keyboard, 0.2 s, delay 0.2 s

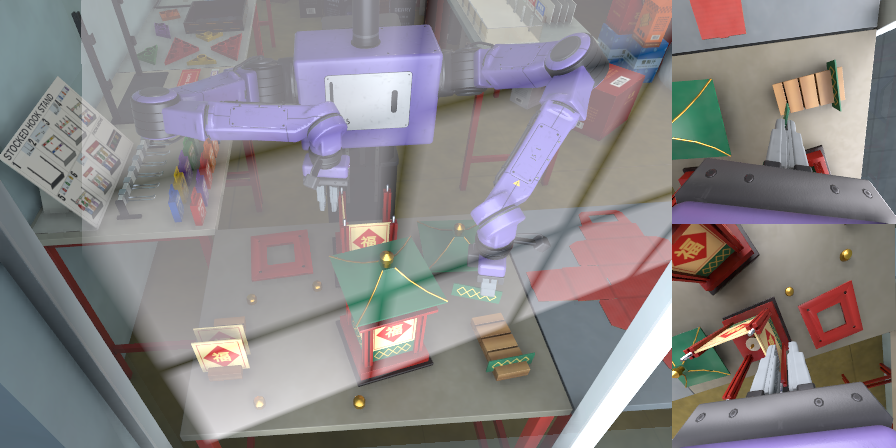R -45 752 848, 0 100 0, -99 0 13, 16. L 286 833 658, 9 100 -1, -25 1 -97, 2. Base. Camera 971, -3 69 72, 100 4 0

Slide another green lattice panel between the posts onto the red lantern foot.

R> a29 f8 s35 e10 z4 L> a25 r24 w33 e11 x2
